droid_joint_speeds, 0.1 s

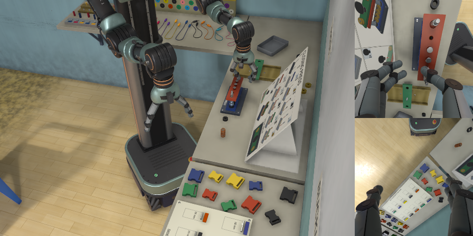R joints 45 -8 68 -6 -112 -87, 619 -172 322, 0 0 -100, 0 100 0, 126, tips 0 -75 146, 12 74 147, -12 74 147. L joints -14 13 110 9 -95 49, 345 308 127, 1 7 -100, -70 -71 -6, 33, tips 0 23 145, 12 -32 147, -12 -22 147. Torso joints 901. Base. Camera 1412 -460 1102, -68 27 -68, 44 90 -8

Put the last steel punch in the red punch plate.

[0.00, 0.00, 0.00, 0.00, 0.00, 0.00, 0.00, 0.000, 0.000, 0.000, 0.000, 0.000, 0.000, 0.000, 0.000, 0.000, -0.21, 1.02, -0.23, 1.02, 0.55, 0.24, 0.76, 0.000, 0.000, 0.000, 0.000, 0.021, 0.000, 0.000, 0.000, 0.000, 0.000, 0.000, 0.000, 0.00]
